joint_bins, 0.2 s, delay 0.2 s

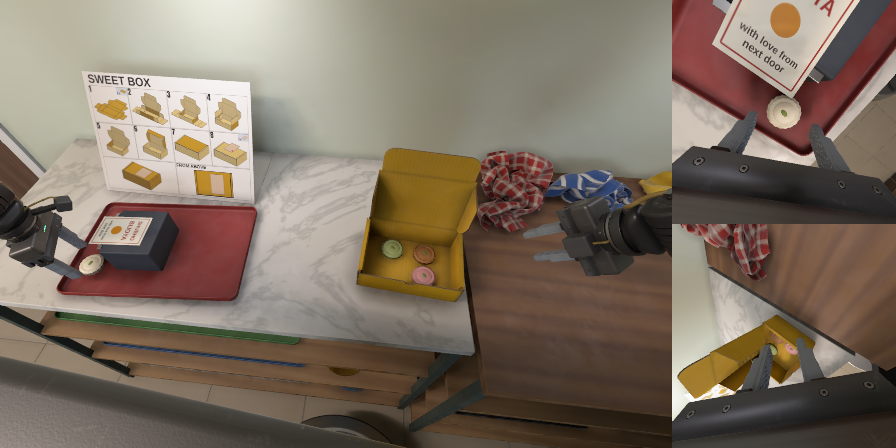R joints 87 62 -97 119 -51 -9 12, 511 -282 181, 34 39 -85, -66 -54 -52, 34. L joints 88 79 -122 76 -52 16 -150, 385 653 46, 8 -15 -98, -87 -50 0, 73. Torso joints 825. Base. Head 11 53. Camera 122 14 673, 59 11 -80, 19 -98 0

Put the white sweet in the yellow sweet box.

128 128 128 128 128 128 128 78 126 127 128 127 130 128 129 168 128 128 128 128 128 128
